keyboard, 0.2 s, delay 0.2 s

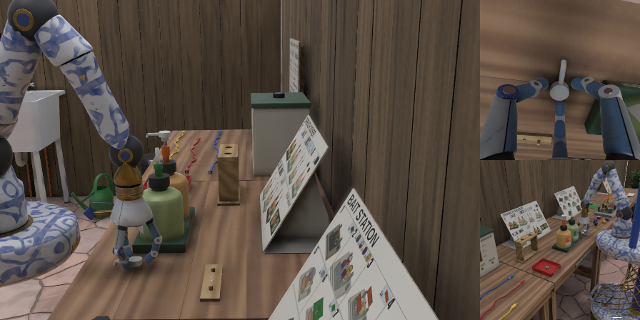R -251 522 1077, 0 100 0, 39 0 92, 43, tips 0 -30 146, 25 15 146, -26 15 147. Base. Camera 549, 0 26 96, 100 2 0

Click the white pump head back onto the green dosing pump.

> x7 thumb 0 4 0 index -4 -2 0 middle 4 -2 0
